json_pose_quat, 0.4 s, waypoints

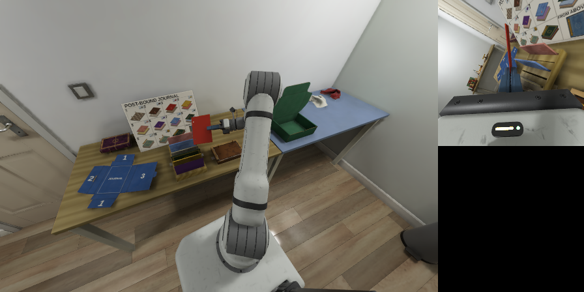R 597 -128 223, 48 85 -23, 44 -45 -77, 1. Base. Camera -5 114 758, 61 -31 -73, -45 -89 0
{"arm": {"position": [0.597, -0.128, 0.223], "rotation": [0.520, -0.781, -0.056, -0.342], "gripper": 0.001}, "base": [0.000, 0.000, 0.000]}

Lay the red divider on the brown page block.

{"arm": {"position": [0.561, -0.164, 0.184], "rotation": [0.576, -0.672, 0.207, -0.417]}, "base": [0.000, 0.000, 0.001]}
